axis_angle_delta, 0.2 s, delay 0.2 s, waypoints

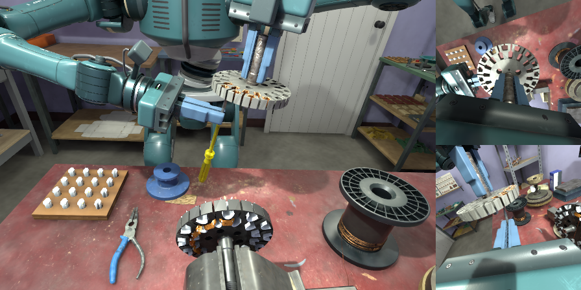R 455 85 248, 8 97 -21, 98 -11 -14, 3. L 436 145 320, -1 -13 -99, 45 88 -12, 17. Base. Camera 844 77 432, -85 3 -53, 0 100 4

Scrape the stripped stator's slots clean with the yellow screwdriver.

right position: 0.1 0.3 1.0; rotation: -0.55 0.34 -0.76 0.3; gripper: 0.0
left position: -0.1 -0.1 0.4; rotation: -0.80 0.31 0.51 0.3; gripper: 0.0
base: -0.1 0.1 0.0
